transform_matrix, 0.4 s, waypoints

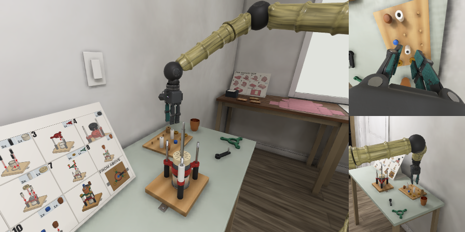R 780 -501 127, -1 1 -100, 53 -85 -1, 33. Base. Camera 769 244 423, 0 -94 -35, -100 -1 3
matrix: 0.847 0.532 -0.007 0.780 0.532 -0.847 0.005 -0.501 -0.003 -0.008 -1.000 0.127; gripper: 0.033
base: 0.000 0.000 0.000

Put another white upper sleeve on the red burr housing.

matrix: 0.847 0.532 0.001 0.779 0.532 -0.847 0.005 -0.505 0.004 -0.004 -1.000 0.067
